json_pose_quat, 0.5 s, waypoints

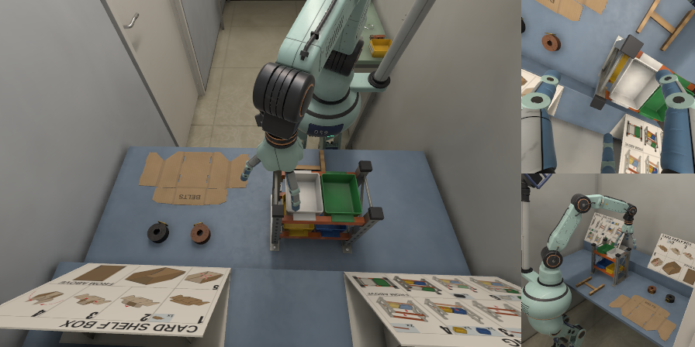R 470 -217 339, 1 1 -100, 3 100 1, 142, tips 0 -82 147, 71 41 147, -71 41 147. Base. Camera 762 -240 842, -52 -3 -86, -3 100 -2
{"arm": {"position": [0.470, -0.217, 0.339], "rotation": [0.006, 0.015, 1.000, 0.004], "gripper": 0.142, "thumb": [0.000, -0.082, 0.147], "index": [0.071, 0.041, 0.147], "middle": [-0.071, 0.041, 0.147]}, "base": [0.000, 0.000, 0.000]}

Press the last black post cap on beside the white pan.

{"arm": {"position": [0.352, -0.216, 0.381], "rotation": [0.001, 0.016, 1.000, 0.000], "index": [0.070, 0.040, 0.147]}}
